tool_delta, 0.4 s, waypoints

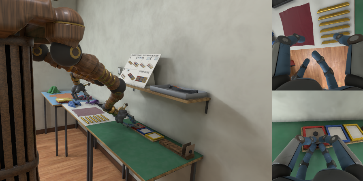R -3 576 1557, 78 57 25, -5 47 -88, 18, tips 0 -19 179, 19 0 179, 0 19 179, -19 0 178. L -518 432 1759, 12 94 32, 94 0 -34, 123, tips 0 83 179, 70 0 179, 0 -60 179, 13 0 156. Base. Camera 627, 1 17 98, 100 -5 0

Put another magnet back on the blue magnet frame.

R600589497512497548501t500500500i500500500m500500499r500500500 L500500500500500500501t500500500i500500500m500500500r500500500 B500500500
